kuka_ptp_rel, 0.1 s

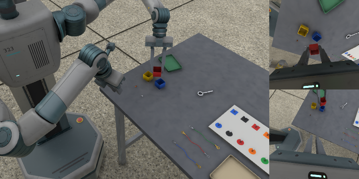R joints 81 -6 -64 99 -92 93 -8, 430 235 200, -15 39 -91, 94 35 0, 14. L joints 73 115 -80 129 -75 56 150, 356 513 107, 37 -30 -88, 64 76 1, 39. Torso joints 623. Camera 1023 -112 915, -56 41 -72, 59 81 1

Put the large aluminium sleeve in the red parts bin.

L: PTP_REL {A1 -0.01, A2 2.24, A3 -1.84, A4 -1.53, A5 0.55, A6 -1.82, A7 -0.87}
L: GRIP(29.3)
